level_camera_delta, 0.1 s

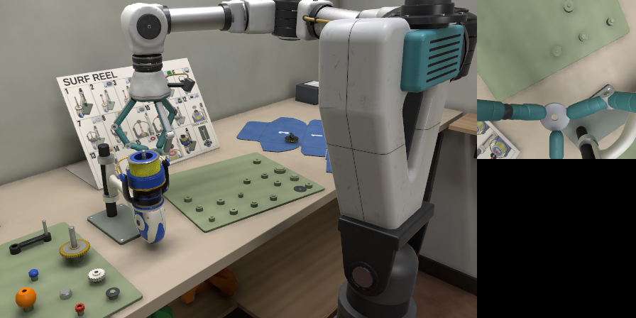R -184 374 866, 0 100 1, -40 0 -91, 24, tips 0 -19 167, 16 9 167, -16 9 167. Camera 486, 0 39 92, 100 -1 0

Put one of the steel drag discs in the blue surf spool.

R504463446500497500486t500504498i494497497m505497498
